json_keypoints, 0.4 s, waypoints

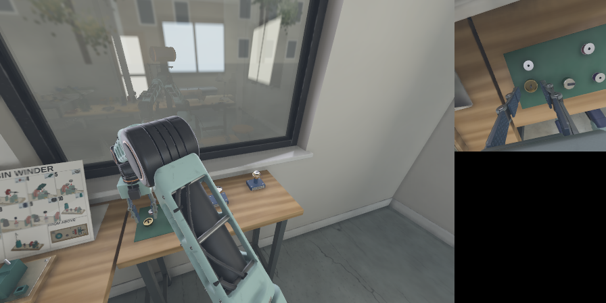R 563 195 50, -1 0 -100, -12 -99 0, 52. Base. Camera 3 97 592, 80 -37 -48, -42 -91 0
{"arm": {"points": [564.1, 195.4, 170.3, 567.6, 231.1, 50.3, 558.6, 159.4, 50.4]}, "base": [0.0, 0.0, 0.000]}

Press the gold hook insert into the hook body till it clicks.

{"arm": {"points": [562.6, 194.5, 162.3, 566.2, 230.3, 42.2, 557.2, 158.6, 42.3]}, "base": [-0.1, 0.1, 0.000]}
